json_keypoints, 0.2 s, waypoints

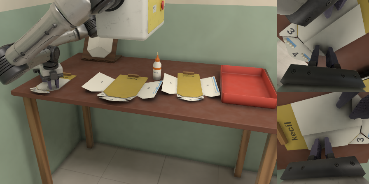R 512 -94 19, -20 0 -98, -2 100 0, 14. L 428 -26 22, 13 -13 -98, -68 -73 0, 23. Base. Camera -296 924 516, 26 -86 -43, -96 -29 0
{"right": {"points": [535.9, -94.1, 136.3, 512.1, -111.3, 18.7, 511.4, -77.3, 18.8]}, "left": {"points": [411.9, -11.2, 140.2, 412.9, -42.2, 22.2, 442.3, -10.6, 22.1]}, "base": [0.0, 0.0, 0.000]}

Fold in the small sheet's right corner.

{"right": {"points": [533.7, -93.6, 130.2, 508.8, -110.2, 12.8, 508.2, -77.1, 12.9]}, "left": {"points": [409.3, -9.9, 134.5, 420.8, -34.4, 17.1, 434.5, -19.7, 17.1]}, "base": [0.1, 0.0, 0.000]}
